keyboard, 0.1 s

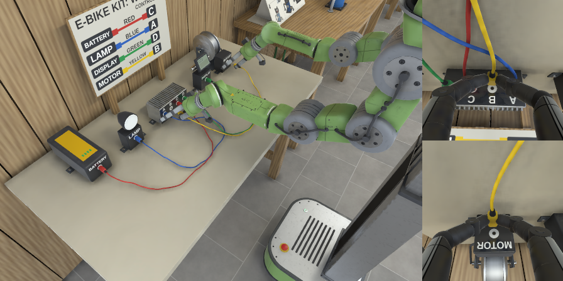R 118 800 1197, -50 79 36, -58 0 -81, 7, tips 18 -11 146, 18 12 146, -18 103 128, -18 -101 130. L -122 797 860, -57 69 44, -61 0 -80, 7, tips 18 10 145, 18 -13 145, -18 -104 128, -18 103 128. Base. Camera 1713, 0 75 66, 100 0 0

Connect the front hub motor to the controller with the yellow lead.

R> a6 w4 x7 L> a5 w4 x7
